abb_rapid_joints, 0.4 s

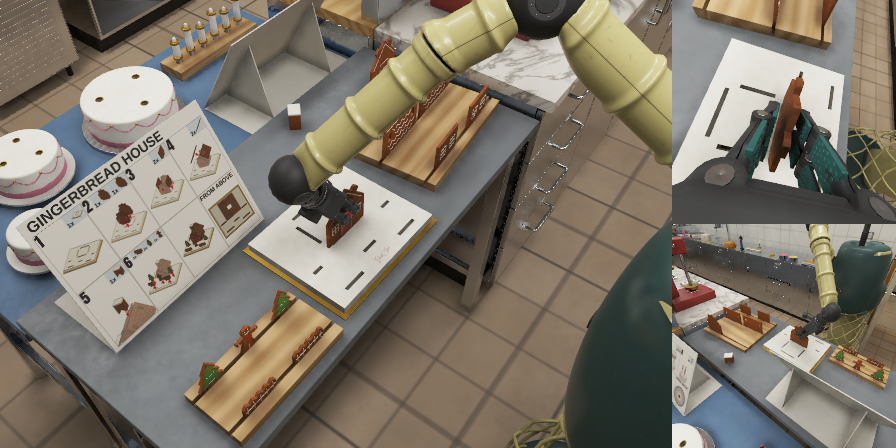R joints 129 -13 39 89 126 75 151, 710 91 104, 8 -56 -82, -99 -14 0, 24. Torso joints 601. Camera 65 692 1082, 48 -44 -76, -68 -73 -1
MoveAbsJ [129.0,-13.0,38.9,89.4,126.4,75.3,151.1], vmax, fine, tool0;
g_MoveTo 24.1;
Set_torso [600.9];

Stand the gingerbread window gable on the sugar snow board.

MoveAbsJ [131.6,-13.9,41.9,86.2,129.1,80.1,148.9], vmax, fine, tool0;
